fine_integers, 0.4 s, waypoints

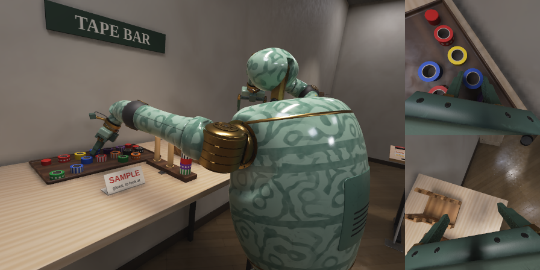R 489 -324 240, 32 -38 -87, -76 -65 0, 110. L 770 357 27, 28 42 -86, 82 -58 -2, 40. Base. Camera -220 602 345, 74 -64 -22, -64 -77 8
48933,-32388,23976,25744,-11944,6901,11000,77033,35746,2735,-24936,-12807,-6676,4013,0,0,0

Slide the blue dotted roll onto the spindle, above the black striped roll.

48895,-32400,24003,25744,-11948,6909,11000,72484,33056,7908,-24553,-13533,-6510,3620,6,-7,0
